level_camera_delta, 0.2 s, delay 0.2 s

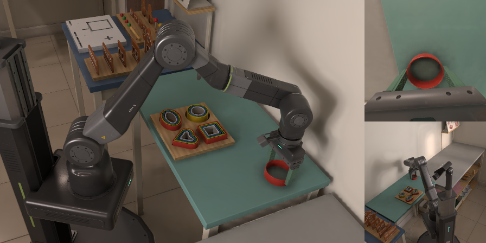R 330 851 813, 0 100 0, -41 0 91, 85. Base. Camera 877, 3 64 77, 100 -4 0

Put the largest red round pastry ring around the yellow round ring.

R500497501500500500490
